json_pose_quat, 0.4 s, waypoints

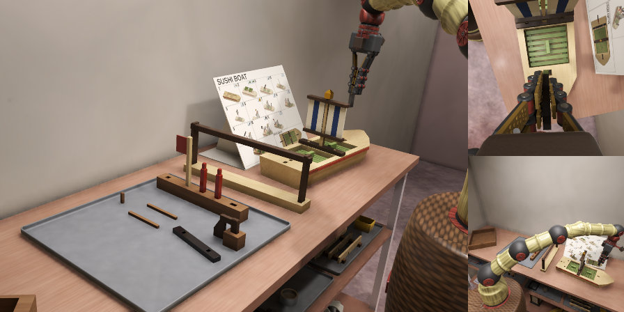R 490 -653 247, 4 12 -99, 95 -32 -1, 8. Camera 133 919 562, 42 -84 -35, -88 -47 8
{"arm": {"position": [0.490, -0.653, 0.247], "rotation": [0.040, -0.810, -0.582, -0.051], "gripper": 0.008}}

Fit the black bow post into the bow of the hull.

{"arm": {"position": [0.494, -0.677, 0.144], "rotation": [0.038, -0.789, -0.611, -0.050], "gripper": 0.000}}
